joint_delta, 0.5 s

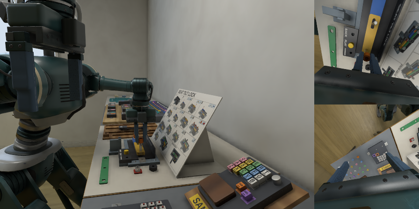R joints 11 121 3 102 123 -96 12, 334 -448 297, 0 0 -100, 0 100 0, 110. L joints 83 16 -84 104 84 -95 15, 388 -4 85, 0 -1 -100, 95 31 0, 19. Torso joints 345. Base. Camera 518 -736 332, -9 99 -15, 100 9 1

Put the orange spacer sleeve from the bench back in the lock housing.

L486501489499483512498481
